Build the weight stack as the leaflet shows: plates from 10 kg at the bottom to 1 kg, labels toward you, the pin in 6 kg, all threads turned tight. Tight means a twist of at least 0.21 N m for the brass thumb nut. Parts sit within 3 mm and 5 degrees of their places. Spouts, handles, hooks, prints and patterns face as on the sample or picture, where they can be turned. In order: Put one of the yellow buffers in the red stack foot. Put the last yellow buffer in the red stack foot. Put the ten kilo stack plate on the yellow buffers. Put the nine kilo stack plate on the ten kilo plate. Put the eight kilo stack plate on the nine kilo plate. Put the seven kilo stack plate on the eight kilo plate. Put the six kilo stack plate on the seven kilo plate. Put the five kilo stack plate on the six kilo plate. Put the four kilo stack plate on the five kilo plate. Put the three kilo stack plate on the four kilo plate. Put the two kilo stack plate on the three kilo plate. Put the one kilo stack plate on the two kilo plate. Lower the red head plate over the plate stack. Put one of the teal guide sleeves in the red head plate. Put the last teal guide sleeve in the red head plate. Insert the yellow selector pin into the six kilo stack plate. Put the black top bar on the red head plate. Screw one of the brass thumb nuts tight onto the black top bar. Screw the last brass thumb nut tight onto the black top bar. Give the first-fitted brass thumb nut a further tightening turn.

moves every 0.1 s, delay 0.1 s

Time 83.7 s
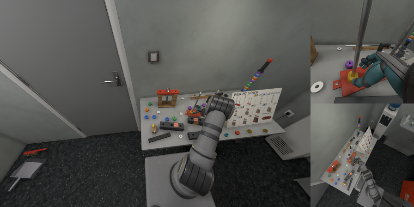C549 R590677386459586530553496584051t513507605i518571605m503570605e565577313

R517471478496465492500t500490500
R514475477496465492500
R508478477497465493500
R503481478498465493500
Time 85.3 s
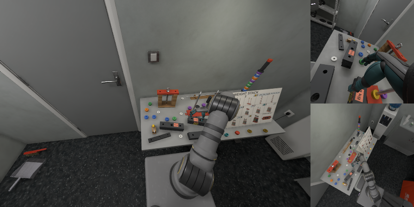C549 R576663357490597479407498538072t513497605i518581606m503581605e563575312

R467504487502464499500
R468505489503464499500
R468506491502464500500
R468506493502465500500
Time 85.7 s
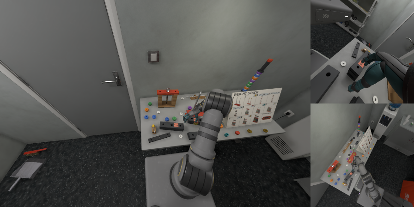C549 R565665352500598480400499493072t513497605i518581606m503581605e557573314

R468506496502465501500
R468506498503465501500
R469507500502464501500
R469507501502464501500
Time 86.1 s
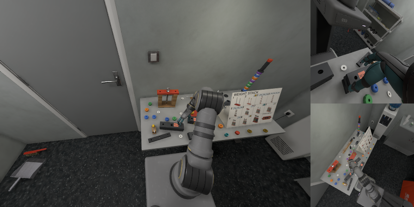C549 R553667351507599485413499450072t513497605i518581606m503581605e551573316

R469508504501464502500
R469508506501465502500e474508509
R469508508501465502500
R470510508501465501500
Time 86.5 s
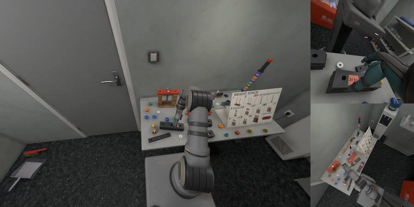C549 R542670353511599491444499417072t513497605i518581606m503581605e543575320

R474517507501470501500
R480523506501477501500
R489518504501486501500
hold
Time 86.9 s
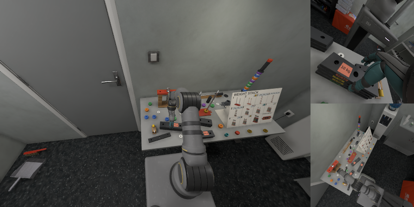C549 R533677356512599496478499402072t513497605i518581606m503581605e534581324

hold
R500500500
hold
R500501500t500502500i500498500m500497500
R501506500t500504500i500496500m500495500
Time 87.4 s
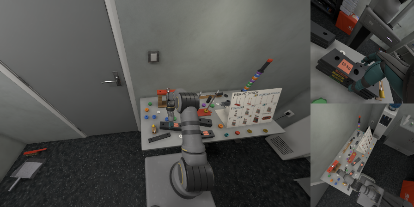C549 R532678356511599497480500402071t513498605i518581606m503581605e534581324

R501512500i500496500m500495500
R501513500t500503500i500496500m500495500
R501511500t500503500i500496500m500495500
Rt500503500i500496500m500495500
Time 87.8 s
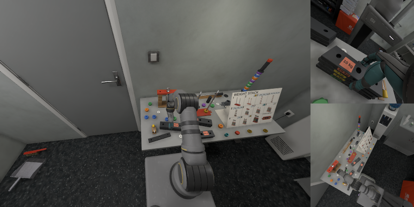C549 R533681356511599497480500402062t513502605i518576606m503575605e534584325

Rt500503500i500496500m500500501
R500500500t500503500i500496500m500501500
Rt500503500i500496500
R500500500t500503500i500496500
Rt500503500i500501500
Rt500503500
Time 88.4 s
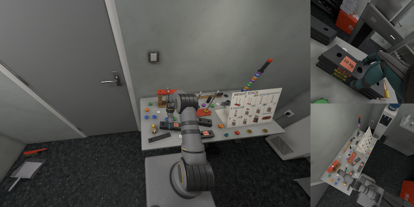C549 R533683356511599497480500402053t513508605i518572606m503575605e534585326

Rt500504500
hold
Rt500504500
hold
Rt500504500
hold
Rt500499500
Rt500509499i500493500m500496500
Rt501523494i499484498m500491499
Rt503534489i499477496m500488498
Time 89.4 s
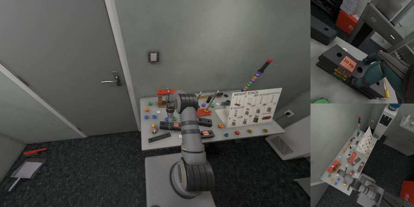C549 R533683356511599497480500402047t513513605i518571606m503574605e534585326

hold
R501499499t503534488i499476495m500486498
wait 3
R500497499
R500494499
R500489500
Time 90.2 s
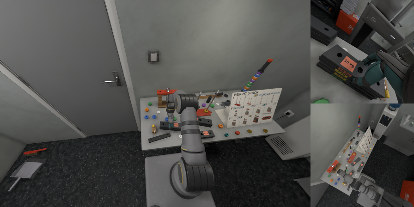C549 R533683356511599497480500402042t512515605i517569605m503572605e534584325

R501483500500501500500
R502474501500504500500
R505463503500509500500
R510458507499519500500
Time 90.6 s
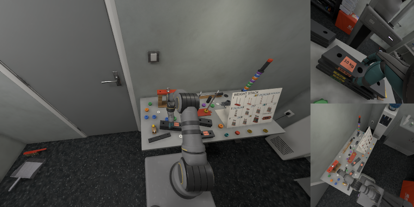C549 R533678356511599497478500402042t512515605i517569605m503572605e534582324

R515458510499529500500
R518460512500534500500
R519460512500536500500
R519460512500536500500
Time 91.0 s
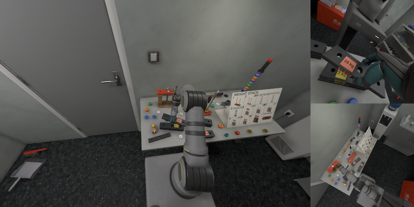C549 R537665359510599493450499414042t512515605i517569605m503572605e540576321

R520460511500536500500
R520460512500536500500e512486488
R520460512500536500500
R521459512500536500500
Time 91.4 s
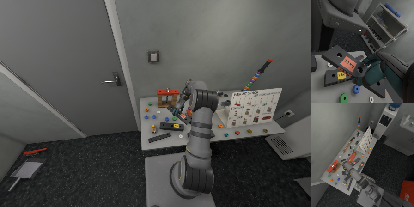C549 R544651363506599490417500445042t512515605i517569605m503572605e546571316

R522458511500536500500
R524457511500536501500
R525456511500536501500
R526455512500536500500
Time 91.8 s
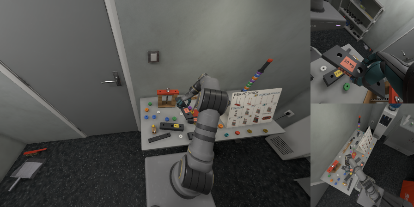C549 R553635368500599488400499493042t512515605i517569605m503572605e550564309

R527455512500536500500
R528456512500536500500
R531460513500536501500
R534466515500536500500
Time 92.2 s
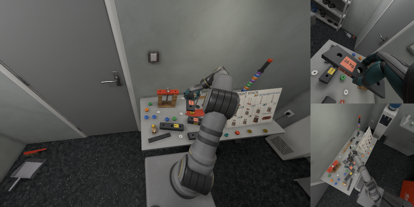C549 R561622371495599489406499533042t512515605i517569605m503572605e551561304

R536473517500536500500
R539480519500536500500
R541487520501536500500
R544494522501536500500
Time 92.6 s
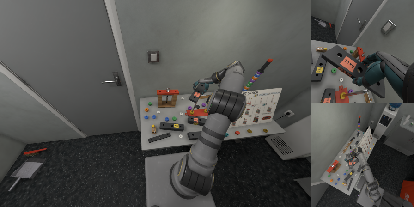C549 R574612378491599492430499571042t512515605i517569605m503572605e553560302

R546500524501536500500
R548505525500536500500
R548509525500535500500
R539512520501529499500
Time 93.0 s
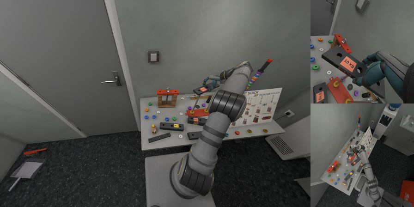C549 R593613387488599498474499596042t512515605i517569605m503572605e558564306

R527514515501520499500
R514513508501512499500
R507510504
R502505501
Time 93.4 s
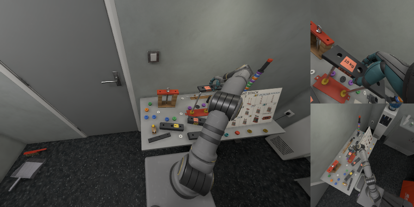C549 R602619392488599501498499600042t512515605i517569605m503572605e559567308

hold
R500498499500500500500
hold
hold
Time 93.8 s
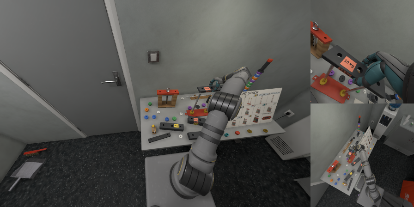C549 R603620392488599501499498600042t512515605i517569605m503572605e559568308

hold
hold
R499496499
R498495499
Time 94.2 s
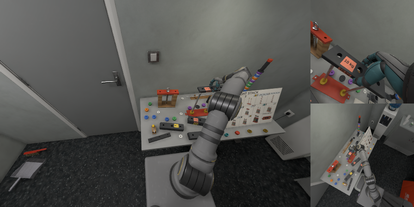C549 R603620392488599501499499600042t512515605i517569605m503572605e559568308

hold
hold
hold
R500502499500499501500
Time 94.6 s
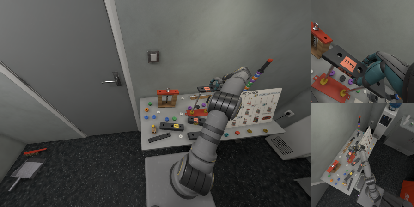C549 R603620392488599501499499600042t512515605i517569605m503572605e559567308

R499508499500499502500
R499514499500499502500e500505505
R499516499
R499516499
